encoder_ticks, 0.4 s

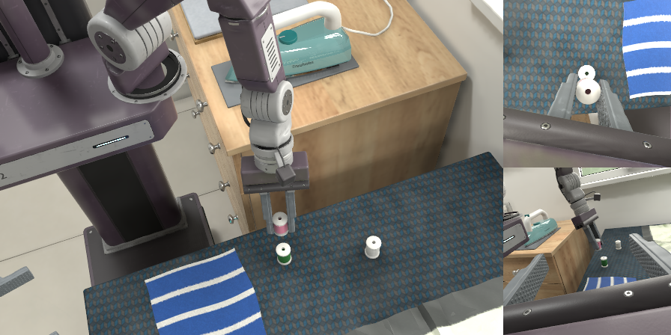R joints 14 68 72 63 105 32, 437 -52 275, -28 96 -8, 96 29 4, 110. L joints 39 38 135 101 15 25, 346 333 107, 29 -8 -95, -28 -96 0, 27. Torso joints 678. Camera 810 219 954, -58 10 -81, 31 95 -10
2211,2825,2869,2760,3244,2412,110,2490,2476,3582,3198,2215,2327,27,678

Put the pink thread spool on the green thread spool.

2211,2825,2870,2759,3243,2411,110,2460,2570,3534,3387,2233,2156,23,678
